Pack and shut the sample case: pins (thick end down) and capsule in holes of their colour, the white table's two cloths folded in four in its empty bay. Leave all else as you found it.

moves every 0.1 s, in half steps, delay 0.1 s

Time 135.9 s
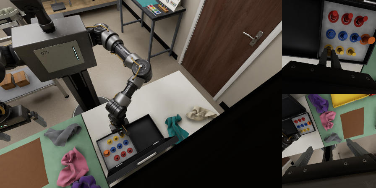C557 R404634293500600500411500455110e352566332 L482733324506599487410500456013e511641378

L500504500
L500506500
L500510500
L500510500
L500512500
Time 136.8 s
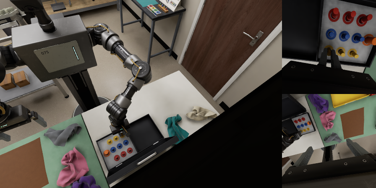C557 R404634293500600500411500455110e352566332 L482737324506599487410500456013e510644378

L500510502
hold
hold
L500502500502500500515
hold
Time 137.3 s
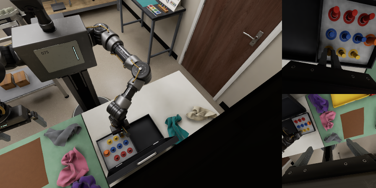C557 R404634293500600500411500455110e351566332 L482738324506599487410500456013e510645378

hold
hold
hold
hold
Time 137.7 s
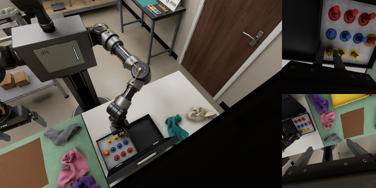C557 R404634293500600500411500455110e351566331 L482738324506599488410500457028e510645378

L500498502
L500492502
L500482500e500482498
L500466500
L500452498
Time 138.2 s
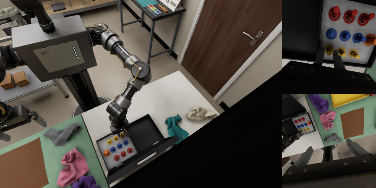C557 R404634293500600500411500455110e352566332 L482736324506599488410500456028e510642378

L500436498
L503424494498502500506
L510412485496506497500
L515406476494508497513e503434508
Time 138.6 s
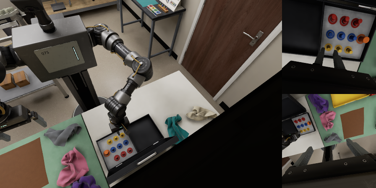C557 R404634293500600500411500455110e352566332 L482723323506599486410500457033e511633379

L520402468492510497500e499430508
L523404465492510497505e493420509
L523414467492510497500e491428509
L520418468492508497503
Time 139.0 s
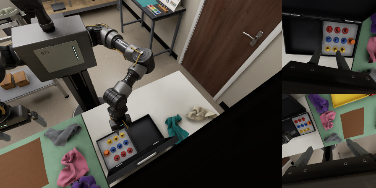C557 R404634293500600500411500455110e352566332 L487704317507598481407500464046e510618381

L515436476492508497500
L513448480494506497500
L510464485496504497500
L506476489
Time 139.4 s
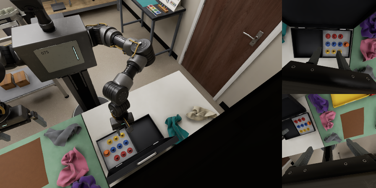C557 R404634293500600500411500455110e351566331 L490690312508597476405500468049e510612382

L503488494498502500500
hold
hold
hold
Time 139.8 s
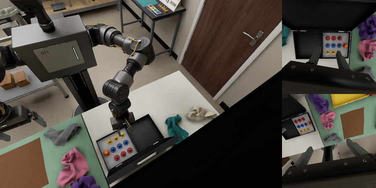C557 R404634293500600500411500455110e351566331 L490689311508597475405500469049e510611382

B500500502
B500500509
B500500519
L502500502 B500500530
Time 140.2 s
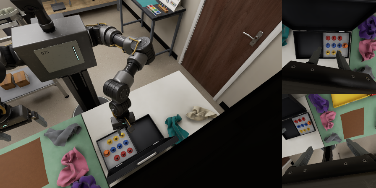C557 R406634293500600500412500453110e354566331 L492689312508597475405500468049e511611386

R506500503 L503500504 B500500540
L505500505 B500500550
B500500558
R502498502 L502500502 B500500564
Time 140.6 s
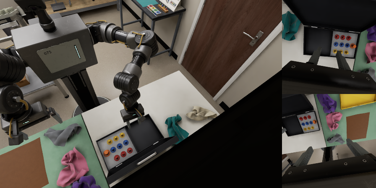C557 R424634297500600500418500442110e369566328 L507689328511597477410500456049e517611404

R502498502 L500500502 B500500570
B500500575
B500500579
B500500582
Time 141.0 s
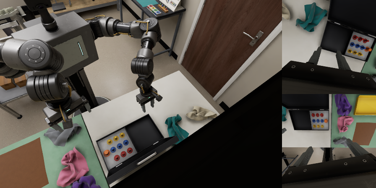C557 R456634312500600500434500424110e393566328 L529689361517597480423500436049e520611435

B500500581
B500500583
L498498502 B500500580
B500500577
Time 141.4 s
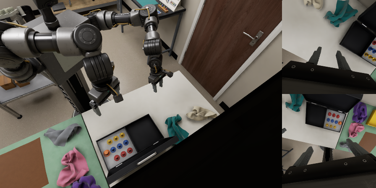C557 R483634334500600500454500411110e418566334 L542689399521597484441500419049e516612468

B500500573
B500500566
B500500560
B500500553
